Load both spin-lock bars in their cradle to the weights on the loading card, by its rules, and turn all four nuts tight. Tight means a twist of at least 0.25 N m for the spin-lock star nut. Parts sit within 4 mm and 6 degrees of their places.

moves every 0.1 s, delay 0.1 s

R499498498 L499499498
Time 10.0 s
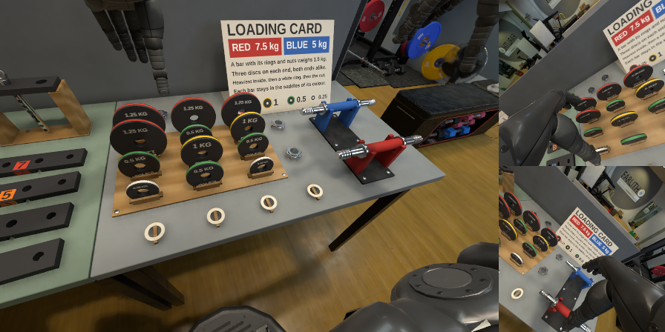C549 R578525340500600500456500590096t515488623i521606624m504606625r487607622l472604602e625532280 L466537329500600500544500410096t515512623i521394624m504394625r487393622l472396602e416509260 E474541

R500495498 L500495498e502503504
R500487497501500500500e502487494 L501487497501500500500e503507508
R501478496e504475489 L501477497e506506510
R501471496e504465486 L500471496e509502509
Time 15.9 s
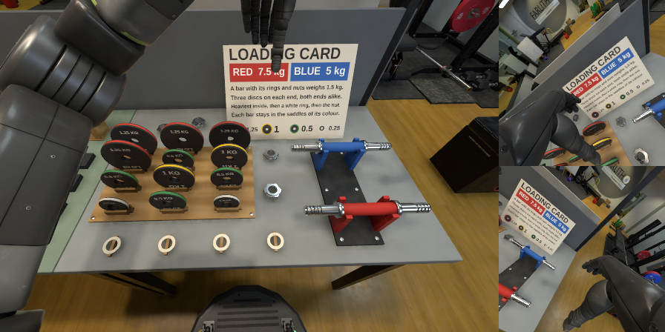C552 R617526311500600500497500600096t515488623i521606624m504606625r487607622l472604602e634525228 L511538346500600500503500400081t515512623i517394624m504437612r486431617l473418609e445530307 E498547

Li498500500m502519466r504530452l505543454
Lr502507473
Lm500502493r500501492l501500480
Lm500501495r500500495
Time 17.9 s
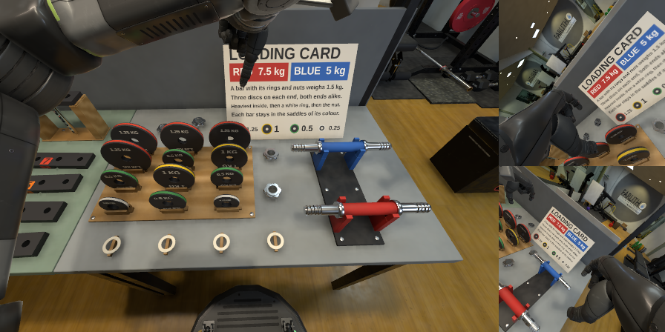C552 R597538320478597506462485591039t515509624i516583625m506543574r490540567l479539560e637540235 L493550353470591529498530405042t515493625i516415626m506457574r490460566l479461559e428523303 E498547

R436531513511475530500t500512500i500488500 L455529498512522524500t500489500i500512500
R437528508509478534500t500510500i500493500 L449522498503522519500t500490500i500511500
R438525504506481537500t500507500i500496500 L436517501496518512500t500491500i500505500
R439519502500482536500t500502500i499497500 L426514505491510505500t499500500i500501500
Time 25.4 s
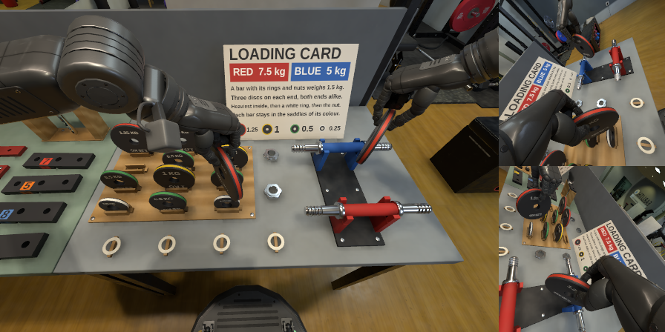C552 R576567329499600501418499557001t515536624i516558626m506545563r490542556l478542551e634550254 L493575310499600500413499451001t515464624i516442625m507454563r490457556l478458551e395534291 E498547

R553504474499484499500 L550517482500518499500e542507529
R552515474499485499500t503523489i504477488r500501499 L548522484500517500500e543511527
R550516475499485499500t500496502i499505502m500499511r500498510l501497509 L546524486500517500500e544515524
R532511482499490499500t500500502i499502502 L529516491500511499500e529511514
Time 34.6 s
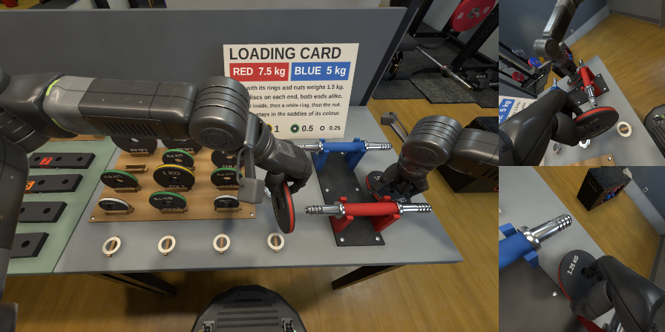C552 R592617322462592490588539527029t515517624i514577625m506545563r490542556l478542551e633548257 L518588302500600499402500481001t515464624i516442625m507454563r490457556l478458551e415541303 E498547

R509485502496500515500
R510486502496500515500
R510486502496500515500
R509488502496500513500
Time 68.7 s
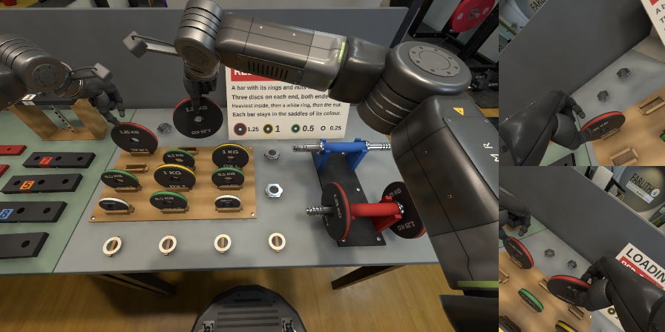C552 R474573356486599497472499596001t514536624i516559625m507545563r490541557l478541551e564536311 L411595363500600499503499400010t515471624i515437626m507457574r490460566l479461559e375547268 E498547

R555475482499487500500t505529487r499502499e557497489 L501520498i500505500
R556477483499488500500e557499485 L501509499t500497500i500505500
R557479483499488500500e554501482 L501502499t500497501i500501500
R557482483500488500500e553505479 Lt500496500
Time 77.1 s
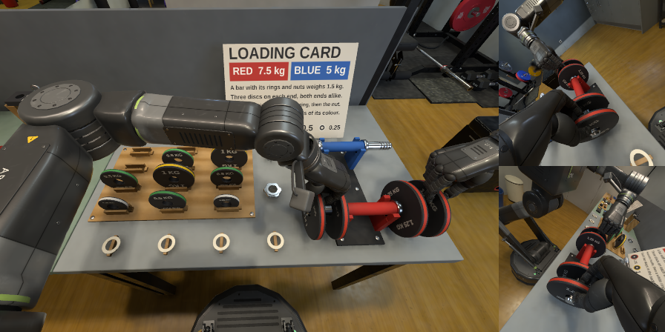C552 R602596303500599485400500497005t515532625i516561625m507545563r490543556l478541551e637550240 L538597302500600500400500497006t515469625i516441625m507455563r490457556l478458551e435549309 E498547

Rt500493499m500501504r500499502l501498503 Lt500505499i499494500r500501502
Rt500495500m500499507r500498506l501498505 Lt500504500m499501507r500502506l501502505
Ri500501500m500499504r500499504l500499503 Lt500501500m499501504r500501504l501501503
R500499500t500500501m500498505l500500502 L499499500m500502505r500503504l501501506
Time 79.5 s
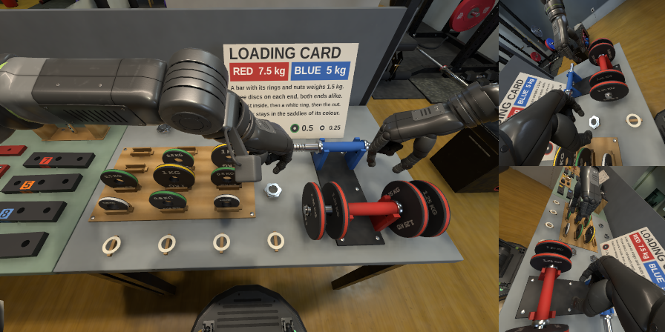C552 R564582318503600493412506547018t515524625i515570625m506544574r490540566l478539559e635550254 L501580310496600503415498448019t515477624i515430625m507456574r490460566l478461559e405534298 E498547

R446503519503520497500 L447497512501480502500e462495474
R445503520503520498500 L448497512501480502500
R446503520504521498500 L448498512501480502500
R446503519504521497500 L448498511502480502500
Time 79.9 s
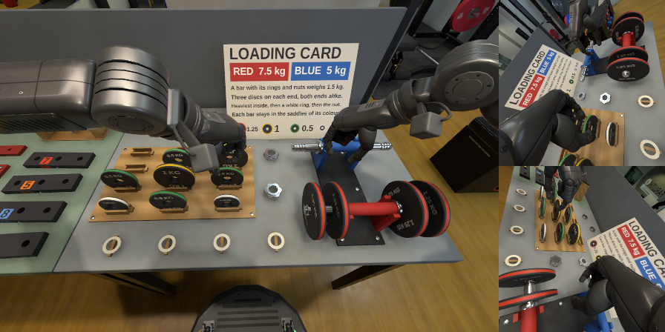C552 R544584326505600496428507569018t515524625i515570625m506544574r490540566l478539559e627550272 L481579315493600503432497427019t515477624i515430625m507456574r490460566l478461559e391534287 E498547

R446504519504521497500 L447499511502480502500
R446504519504520497500e455493553 L447499511502480502500
R447505519504521497500 L448499511501480502500
R447505519504521497500 L448499511501480502500e479503471
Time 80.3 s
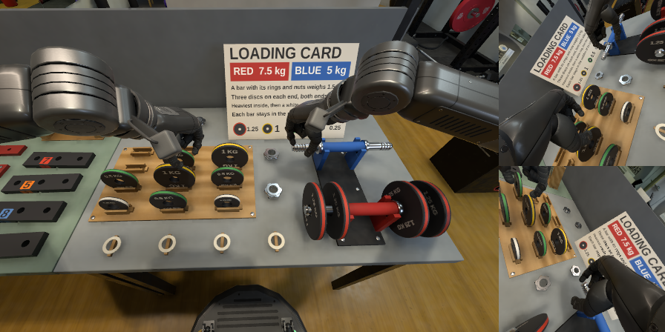C552 R525585333508600498447506584018t515524625i515570625m506544574r490540566l478539559e610548293 L463579319490599503452498412019t515477624i515430625m507456574r490460566l478461559e379536275 E498547

R447506519503521498500 L448500511501480502500e481503471
R448507519504520497500 L448501511502479502500
R448508518504520497500 L450502511502480502500
R449508518504520497500 L450503511502480502500
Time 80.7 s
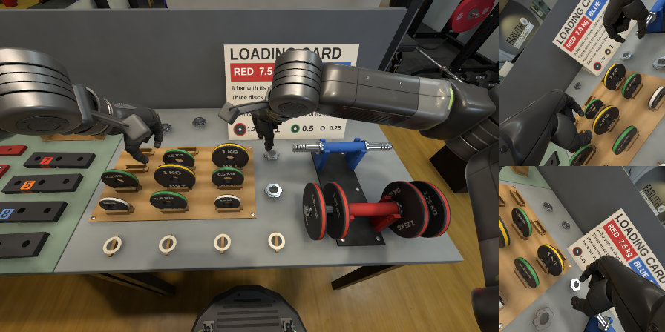C552 R505589341512599500473504596018t515524625i515570625m506544574r490540566l478539559e585547308 L442580324488599501478499402019t515477624i515430625m507456574r490460566l478461559e372539264 E498547

R453509517503518498500 L454504510501482503500
R459509515503516498500e442499510 L460505509501484502500
R471507511503512499500 L472504506501488502500
R483503506502507499500 L483502504501492501500
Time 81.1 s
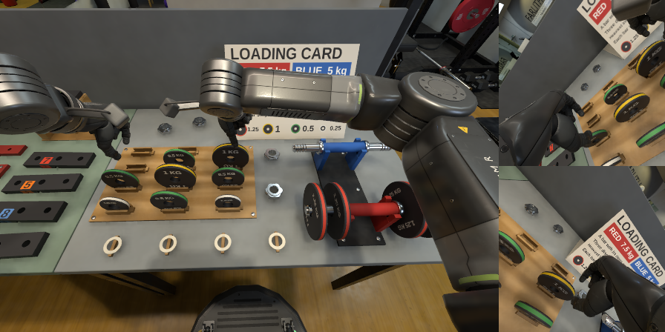C552 R488593348515599500495501600018t515524625i515570625m506544574r490540566l478539559e562547313 L426582328486599500500500400019t515477624i515430625m507456574r490460566l478461559e370542257 E498547

R494501502501503500500 L494500501
R499500500
hold
hold
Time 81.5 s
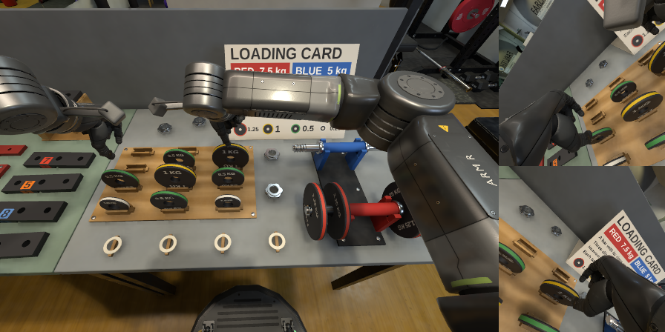C552 R486593348515599501497500600018t515524625i515570625m506544574r490540566l478539559e559547313 L424583328485599500503500400019t515477624i515430625m507456574r490460566l478461559e369542257 E498547

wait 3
R502499499 L502498499
R503499499 L503498499
L503498499
hold
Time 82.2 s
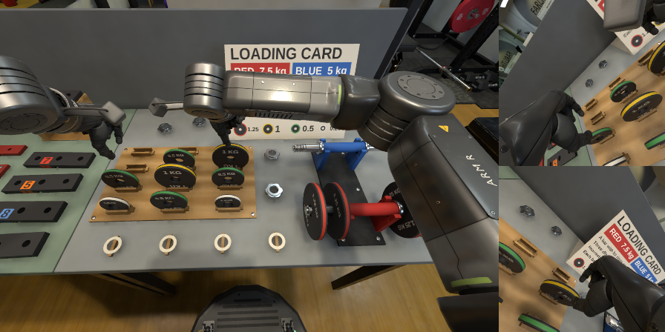C552 R487593348515599501497500600018t515524625i515570625m506544574r490540566l478539559e559547313 L425583328485599500503500400019t515477624i515430625m507456574r490460566l478461559e369542257 E498547

hold
R501505499t500503500i500499500
R501513498t500507500i500496500
R502523497
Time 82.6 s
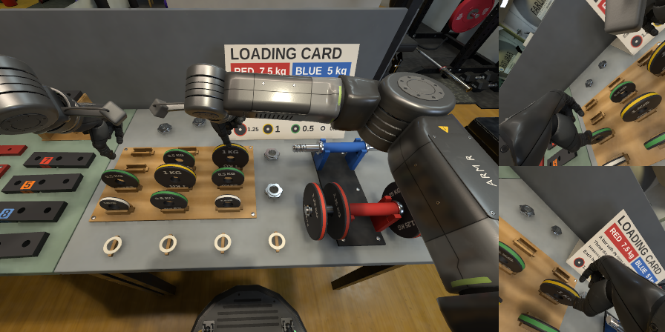C552 R487596348515599501497500600015t515526625i516569625m506544574r490540566l478539559e559549313 L425583328485599500503500400019t515477624i515430625m507456574r490460566l478461559e369542257 E498547

R502527497t500506500i500495500
R502523497t500505500i500495500
R501514498t500505500i500495500
R501506499t500505500i500495500
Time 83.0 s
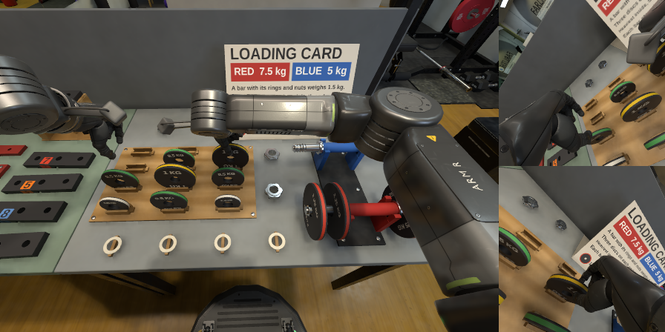C552 R487605347515599501497500600005t515533625i516563626m506544574r490540566l478539559e560554313 L425583328485599500503500400019t515477624i515430625m507456574r490460566l478461559e369542257 E498547

Rt500501499i500495500
Rt500502499i500498500
R501499500t501514495i502489496m500500499r500500499l500500499
Rt503526491i504479491m500500497r500500497l501500497
Rt504533485i505472486
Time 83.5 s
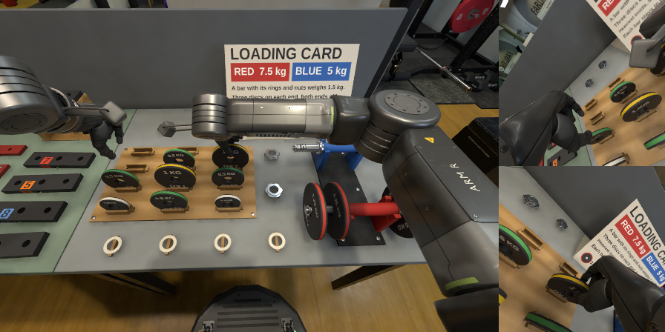C552 R487605348515599501497500600003t515534624i516560625m506544574r490540565l478539559e560554313 L425583329485599500503500400019t515477624i515430625m507456574r490460566l478461559e369542257 E498547

Rm500500497r500500497
Rt503531486m501500497r500500497l501500498
Rm501500497l501500498
R501495499m500500497r500500497l500500498
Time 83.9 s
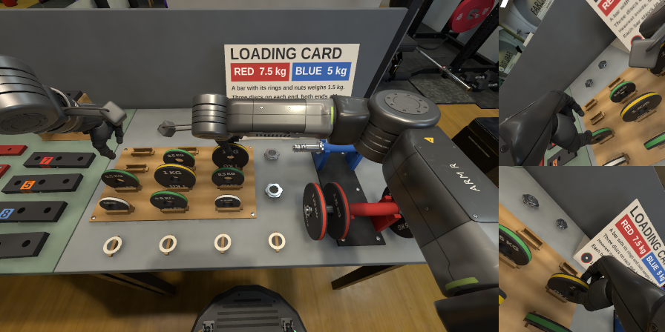C552 R487605348515599501497500600001t515536624i516560625m507544569r490540561l479539555e560554313 L425583328485599500503500400019t515477624i515430625m507456574r490460566l478461559e369542257 E498547

R502489499500499500500i505472486m500500497l500500498
R506478499500497500500m500500497r500501497l500500498e507486500 L505500499
R511464500501494501500e514478500 L511502499
R521452500501491501500m500500497l500501498 L522507499e507497517
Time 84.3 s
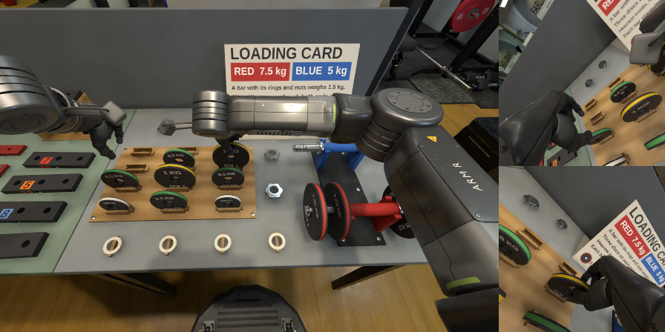C552 R489599347515599501493500600001t515536624i516560625m507544566r490540558l479539553e563550312 L426583328485599500503500400019t515477624i515430625m507456574r490460566l478461559e370542258 E498547

R532451500500487500500 L534512499e514495528
R543456501500484500500m500501498r500501499 L543516500e519495536
R550465501500483500500 L547519500
R554472501500484500500r499501499l500501499 L542523500t500496500i500504500
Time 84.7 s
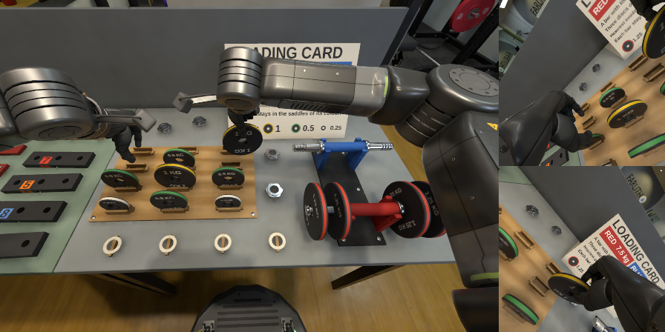C552 R501585348515599504476500597002t515535624i516560625m507545563r490541557l479540551e582543309 L439588329485599500503500400019t515477624i515430625m507456574r490460566l478461559e377540271 E498547

R554475501500484500500 L532526500
R555478500500483500500 L519529499i500504500
R556481500500483500500r500502499l500501500e553502467 L509528499t500497500i500504500
R558483501500483500500e551504463 L503523498t500497500i500504500
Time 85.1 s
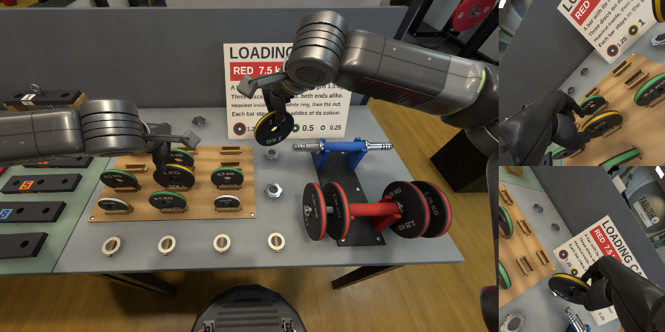C552 R525576349513599507452500588002t515535624i516560625m507545563r490542556l478541551e604543297 L450601329485599499503500400012t515472624i515434625m507456574r490460566l478461559e382545280 E498547

R558485501500484500500e545504462 L500514499i500504500
R559487501500484500500e539504462 L499507499t500497500i501504500
R558489501500483500500e534506463 Lt500497500i501504500
R559491501500483500500e528506466 Lt500497500i501504500
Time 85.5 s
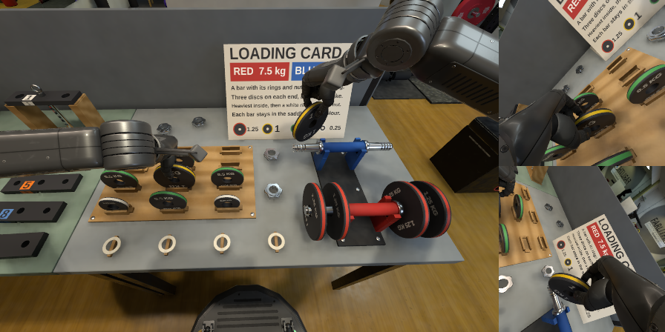C552 R548573350511599510434500575002t515535624i516560625m507545563r490543556l478542551e620545282 L450605329485599500503500400006t515469624i516439625m507456574r490460566l478461559e382547280 E498547

R558492501500483500500e522507470 Lt500497500i500499500
R559492501500483500500e517504474 Lt500501500i500501500
R558494501500483500500e513503478 Lt501490497i502512496m500500499r500500499l501500499
R558497501500483500500e510503482 Lt502478492i504523491m500500497r500500497l501500497
